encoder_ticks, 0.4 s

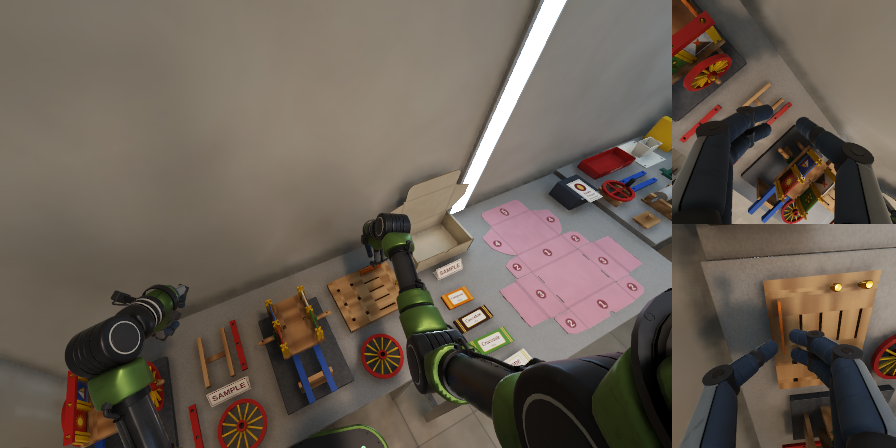R joints 3 17 74 14 -57 157, 626 -228 928, -6 -1 -100, -96 -28 6, 12, tips 0 -15 145, 12 14 147, -12 14 146. L joints 20 -16 138 29 -75 130, 443 298 1121, 32 14 -94, 84 -50 22, 26, tips 0 22 145, 12 -20 146, -12 -21 146. Torso joints 794. Base. Head -10 51. Camera 108 -13 1793, 61 -11 -78, -17 -98 0
2079,2245,2885,2204,1403,3833,12,0,-15,145,12,14,147,-12,14,146,2271,1866,3621,2377,1196,3530,26,0,22,145,12,-20,146,-12,-21,146,794,0,0,2048,1935,2633

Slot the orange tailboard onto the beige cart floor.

2079,2247,2862,2207,1423,3828,12,0,-15,145,12,14,147,-12,15,146,2271,1866,3621,2377,1196,3530,25,0,22,145,12,-21,146,-12,-20,146,794,0,0,2048,1935,2633
